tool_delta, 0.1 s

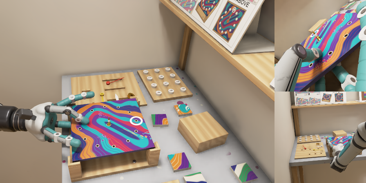R -117 449 452, 100 1 -3, -1 100 2, 2, tips 0 -9 144, 90 -29 145, 5 7 145, -6 8 144, -89 -29 145. Base. Camera 510, 3 59 80, 100 -5 0

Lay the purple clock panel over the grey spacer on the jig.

R500500500500500500498t500500501i500500500m500499500r500499500l499500500
